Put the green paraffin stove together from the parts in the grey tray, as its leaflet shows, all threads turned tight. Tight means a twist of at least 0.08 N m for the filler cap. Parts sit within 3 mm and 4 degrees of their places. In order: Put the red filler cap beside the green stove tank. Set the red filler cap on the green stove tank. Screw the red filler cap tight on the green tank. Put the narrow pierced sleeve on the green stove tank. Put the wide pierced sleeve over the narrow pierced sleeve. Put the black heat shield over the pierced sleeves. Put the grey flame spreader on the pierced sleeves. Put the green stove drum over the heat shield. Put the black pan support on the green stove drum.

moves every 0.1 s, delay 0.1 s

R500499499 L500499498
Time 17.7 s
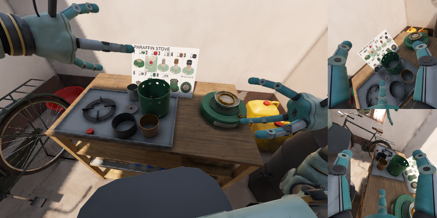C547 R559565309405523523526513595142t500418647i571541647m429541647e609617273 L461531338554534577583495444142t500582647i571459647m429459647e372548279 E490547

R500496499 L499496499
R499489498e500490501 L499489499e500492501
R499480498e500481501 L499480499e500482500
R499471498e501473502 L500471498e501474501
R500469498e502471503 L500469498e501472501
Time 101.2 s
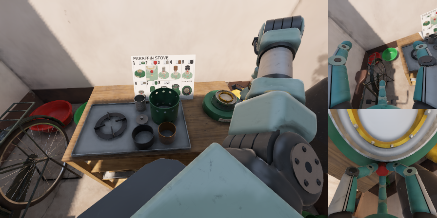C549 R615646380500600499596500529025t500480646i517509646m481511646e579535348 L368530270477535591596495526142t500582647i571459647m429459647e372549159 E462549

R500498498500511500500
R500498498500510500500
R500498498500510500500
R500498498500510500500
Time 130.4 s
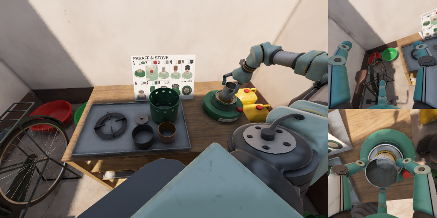C549 R596621398492597524573522435071t500455646i537522646m463522646e616546317 L368530271477535591596495526142t500582647i571459647m429459647e372549160 E462549

Rt500493500
Rt500495500
hold
R500496499t500497500i503502500m496502500
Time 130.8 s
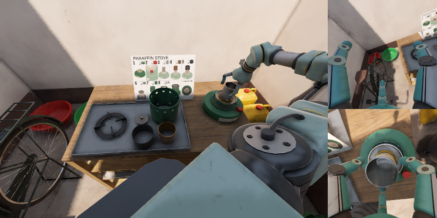C549 R596621397492597524573522435089t500447646i545526647m455526646e616546317 L368530271477535591596495526142t500582647i571459647m429459647e372549160 E462549

R500485499t500489500i510506500m489506500
R499473498500499500500t500482500i516509500m483509500
R496465496500494500500t500484500i514508500
R490465492500488499500t500491500e503498495
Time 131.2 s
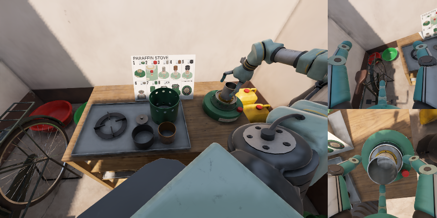C549 R596615397492597524574522436117t500433647i557533647m442533647e616545315 L368530271477535591596495526142t500582647i571459647m429459647e371549160 E462549

R482470487500483498500
R474476483500480498500
R469483480500478498500
R466487479500478498500
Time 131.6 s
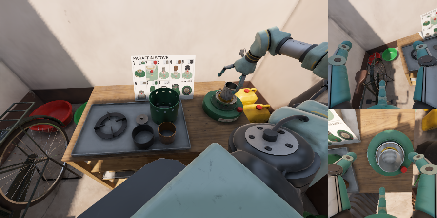C549 R589605393489597522586520453128t500428647i562536647m438536647e618543313 L368530271477535591596495526142t500582647i571459647m429459647e371549160 E462549

R464491478500478498500
R464493477500478498500
R465496477501478499500
R465497477501478499500
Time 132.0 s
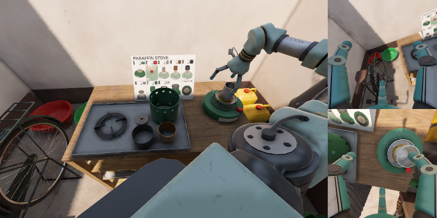C549 R576602385487597519596517479128t500428647i562536647m438536647e618542312 L368530271477535591596495526142t500582647i571459647m429459647e372549160 E462549

R465499477501478499500
R464500477501478499500e498505505
R464502477501478500500
R464502477501478500500
